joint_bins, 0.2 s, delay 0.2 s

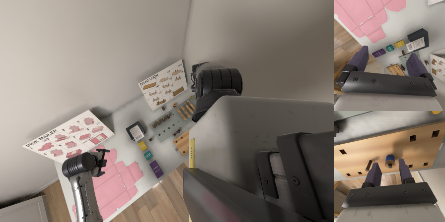R joints -9 52 -99 109 -18 -61 -24, -84 -254 96, 0 -1 -100, -78 -63 0, 45. L joints 51 13 -69 87 51 -97 65, 497 5 328, 0 0 -100, 0 -100 0, 94. Torso joints 731. Base. Head -86 69. Camera 164 -56 974, 2 -36 -93, -100 -7 0

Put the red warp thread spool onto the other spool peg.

139 145 133 128 137 143 122 121 128 128 128 128 128 128 128 255 128 128 128 128 128 128
